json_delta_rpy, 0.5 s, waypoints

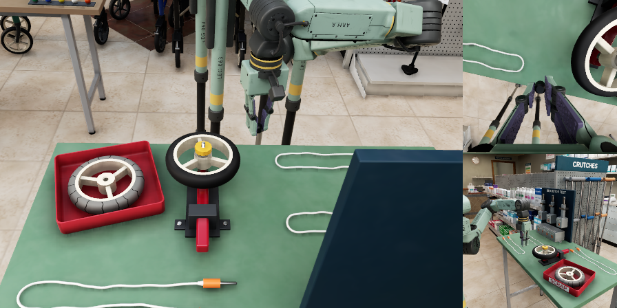R 515 -160 108, 0 0 -100, 0 -100 0, 17. Camera 1174 -445 670, -69 24 -68, 28 96 6

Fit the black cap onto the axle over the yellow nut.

{"arm": {"position": {"x": 31.8, "y": -81.8, "z": 62.7}, "rotation": {"roll": 0.0, "pitch": 0.3, "yaw": 0.0}, "grip": 0.00}}
